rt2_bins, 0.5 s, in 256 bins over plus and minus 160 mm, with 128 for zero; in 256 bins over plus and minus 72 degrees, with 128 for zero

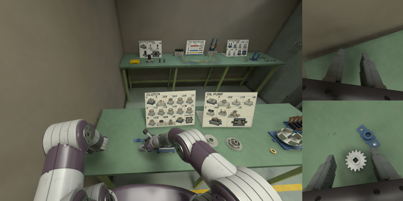R 412 74 911, 25 58 -77, 92 -39 0, 68. L 360 405 989, 30 65 -70, 91 -42 0, 32. Base. Camera 26 4 1665, 75 3 -66, 3 -100 0

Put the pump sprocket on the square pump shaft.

0 130 131 121 128 128 128 80 128 128 128 128 128 128 168 128 128 128
